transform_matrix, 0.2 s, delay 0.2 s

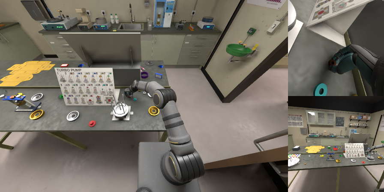R 582 300 12, 1 0 -100, 54 84 1, 18, tips 12 23 104, 18 53 105, 4 52 105. Base. Head 0 50. Camera 17 159 688, 64 0 -77, 0 -100 0
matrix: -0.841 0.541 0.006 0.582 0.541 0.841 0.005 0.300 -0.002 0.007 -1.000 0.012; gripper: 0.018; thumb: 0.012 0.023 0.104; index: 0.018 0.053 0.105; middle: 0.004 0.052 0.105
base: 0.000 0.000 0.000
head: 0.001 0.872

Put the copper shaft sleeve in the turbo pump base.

matrix: -0.842 0.540 0.004 0.580 0.540 0.842 0.004 0.301 -0.001 0.006 -1.000 0.048; gripper: 0.014; thumb: 0.014 0.025 0.104; index: 0.017 0.051 0.105; middle: 0.004 0.053 0.105
